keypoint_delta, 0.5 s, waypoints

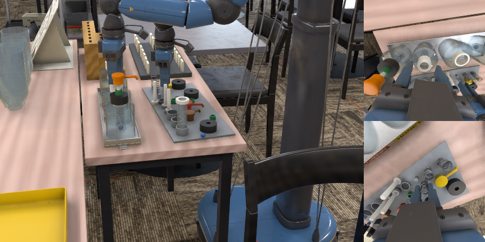R -54 634 1652, 0 100 0, 14 0 99, 21. L -197 539 1447, 0 100 0, 11 0 99, 58. Base. Camera 697, 0 43 90, 100 -1 0

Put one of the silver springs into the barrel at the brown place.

R470404457505499503494499495 L612500473501500500498500501 B500500500
